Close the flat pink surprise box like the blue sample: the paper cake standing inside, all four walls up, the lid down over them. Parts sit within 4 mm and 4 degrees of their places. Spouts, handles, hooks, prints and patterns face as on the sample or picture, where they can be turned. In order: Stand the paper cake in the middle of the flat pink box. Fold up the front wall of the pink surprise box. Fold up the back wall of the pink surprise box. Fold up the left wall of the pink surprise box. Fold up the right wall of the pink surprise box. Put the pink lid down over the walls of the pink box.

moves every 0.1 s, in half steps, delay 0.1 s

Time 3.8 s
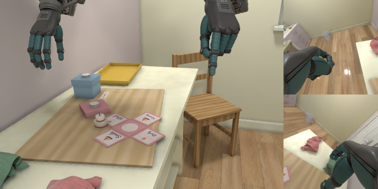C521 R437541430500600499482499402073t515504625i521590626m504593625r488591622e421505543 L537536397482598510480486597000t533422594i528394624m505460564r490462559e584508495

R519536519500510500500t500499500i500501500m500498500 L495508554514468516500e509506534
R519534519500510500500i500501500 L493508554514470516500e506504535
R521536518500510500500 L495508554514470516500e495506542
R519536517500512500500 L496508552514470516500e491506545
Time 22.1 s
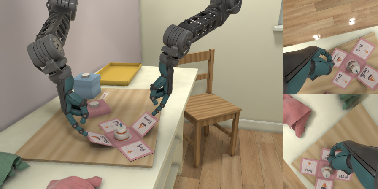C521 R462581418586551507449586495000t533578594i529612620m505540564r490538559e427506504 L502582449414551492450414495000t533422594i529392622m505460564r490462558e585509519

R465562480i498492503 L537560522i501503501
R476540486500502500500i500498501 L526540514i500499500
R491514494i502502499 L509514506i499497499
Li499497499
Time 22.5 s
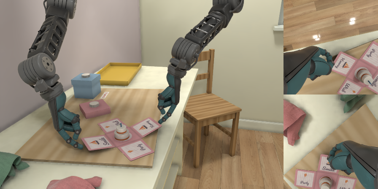C521 R457590416586550507450587496000t533578594i528607622m505540564r490538559e429504497 L507591452414550493450413496000t533422594i530392622m505460564r490462558e587509520

Ri501502499 Li499498499
R502500500i500501500 L496500497
R513504510 L483500493
R521504518 L469500489e481506481
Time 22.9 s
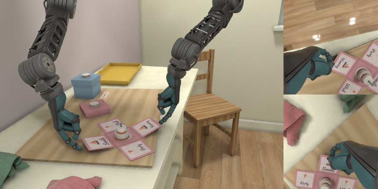C521 R458590416586550506450586496000t533578594i529610621m505540564r490538559e429504498 L505591451414550493450413496000t533422594i529391621m505460564r490462558e586509520

R519496517 L473494490
R513482510 L485486492
R513466508e486504522 L487468492
R518454511 L480452489
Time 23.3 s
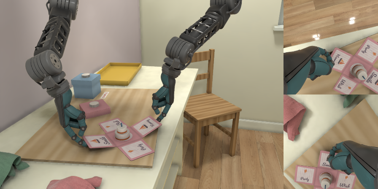C521 R461587419586551506450586496000t533578594i529610621m505540564r490538559e428506503 L501587449414550493450413496000t533422594i529390621m505460564r490462558e584510518

R530448517 L468448483e494502485
R541452523 L461452478e496502463
R548460528 L452460470e492502450
R554472531 L447472467e483500441
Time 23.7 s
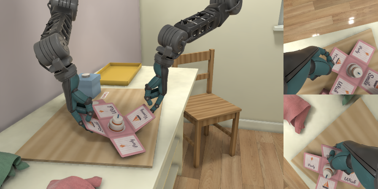C521 R469576423586551506449586496000t533578594i529610621m505540564r490538559e428508510 L493577445414550492450413496000t533422594i529390621m505460564r490462558e582510511

R555486533 L444486469e470502447
R556498529 L448496469e458502459
R546508528 L454506474e456500469
R535512520e503500507 L463510480t499498497i501505502
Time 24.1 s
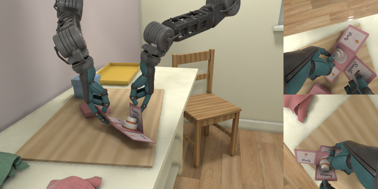C521 R480575430586551506449586496000t533578594i529612621m505540563r490538559e431509516 L482576439414550492450413495000t533423596i528387620m505460564r490462559e575510502

R511508506i499497501e492498497 L489506494i501505502
R491498494m501500501 L511498508
R467496480i497490505 L539498522i502507503
R445500467 L557500534i502506502
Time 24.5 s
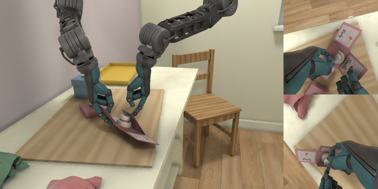C521 R479576429586551506449586496000t533578594i529610621m506540564r490538559e429508514 L484576440414550492450414495000t532422594i529391622m505460564r490462558e576510503

R428514456i498495502 L572516542i500502501
R423526461i499497501 L577526539500502500500i499499500
R431518501500506500500i499497500 L571520499500508500500i499497499
R442504547500512500500m499500500 L558504453500514502500e539488460
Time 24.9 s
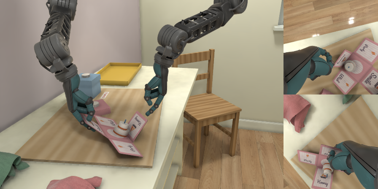C521 R464579423586550505450586497000t533578595i527606623m506540564r490538559e424507510 L499580445414550494450414497000t532422594i529391622m505460564r490462558e588509510

R447500579500516500500i500500499 L555496422500516502500
R451500587500518500500 L555498412500518500500
R473502595500520500500i501504499 L533502406500520500500
R499506595500520500500 L503506403500520500500
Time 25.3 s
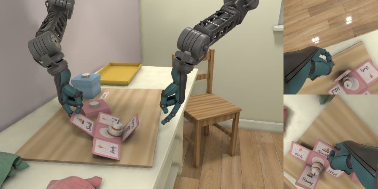C521 R455579441586550494450586503000t533578594i528607622m505540564r490538559e418506531 L509580427413549506451413503000t532422594i529390621m505460564r490462558e591506495

R534512589500518500500i501503500 L470512410500518498500
R561516577500518500500 L444518422500518498500
R569518562500516498500 L435520437498516500500
R563520549500514498500e533496546 L441520450498514500500
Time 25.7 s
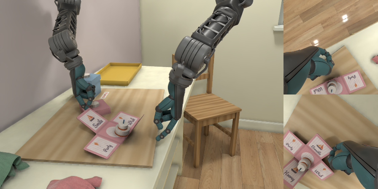C521 R465582457585550482451586510000t533578594i529610622m505540564r490538559e425505549 L499583411415549518452413510000t532422594i529390621m505460564r490462558e574502476

R547522534500512500500 L459524467500510498500
R529524521500510500500 L475526480500508498500
R513518510 L491520491
R504506503
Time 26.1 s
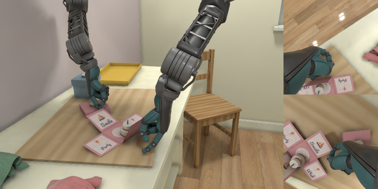C521 R472587462583550476452587513000t533578594i529610622m505540564r490538559e429504553 L493587406416549523452413513000t532422594i529390621m505460564r490462558e561497467

R500500500
hold
L499498504
R498506502500496500500 L498492514
R493510503 L497484530
